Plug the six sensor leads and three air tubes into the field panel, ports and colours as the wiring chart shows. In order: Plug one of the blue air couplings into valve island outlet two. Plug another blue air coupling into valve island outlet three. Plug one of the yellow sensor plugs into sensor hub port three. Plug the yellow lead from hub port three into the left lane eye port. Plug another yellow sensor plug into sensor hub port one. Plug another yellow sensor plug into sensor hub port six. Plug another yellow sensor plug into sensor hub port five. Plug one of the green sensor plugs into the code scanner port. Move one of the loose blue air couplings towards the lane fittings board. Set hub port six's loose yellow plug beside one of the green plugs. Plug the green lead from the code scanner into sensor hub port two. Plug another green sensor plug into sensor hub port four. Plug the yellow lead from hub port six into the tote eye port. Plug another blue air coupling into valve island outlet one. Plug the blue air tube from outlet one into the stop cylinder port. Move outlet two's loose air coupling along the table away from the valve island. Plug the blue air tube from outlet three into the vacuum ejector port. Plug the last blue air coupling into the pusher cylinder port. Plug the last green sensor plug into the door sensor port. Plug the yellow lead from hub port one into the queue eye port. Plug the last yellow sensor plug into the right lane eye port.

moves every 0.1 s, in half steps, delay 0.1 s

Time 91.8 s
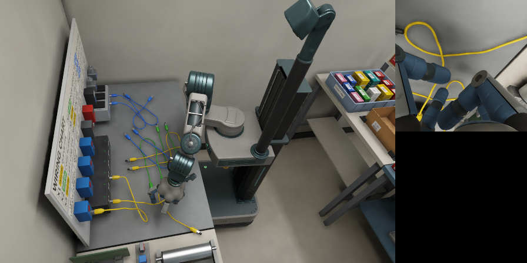C551 R493754363479597486484482403043t500469628i476500598m500531657r456500658e519654433

Rr508500500
Rr509500499
Rr507500499
hold
R502498504
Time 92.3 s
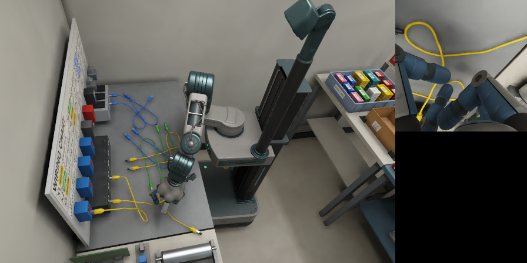C551 R493754363479597486484482403043t500469628i476500598m500531657r468500657e519654433

R509486517
R518472535
R522460557500504502500
R519458575498510504500
R506466586498512504500
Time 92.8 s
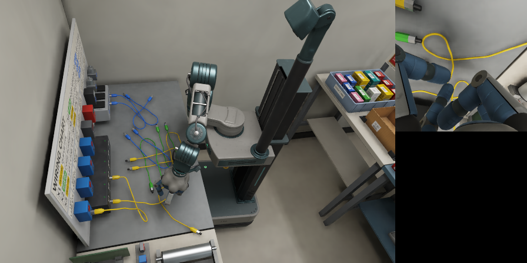C551 R497747372477596485482481403043t500469628i476500598m500531657r469500657e521650441

R488476593500512504500
R476486594500512506500e512484579
R471490594498512506500e514488579
R467492595498512506500
R464496593498512504500
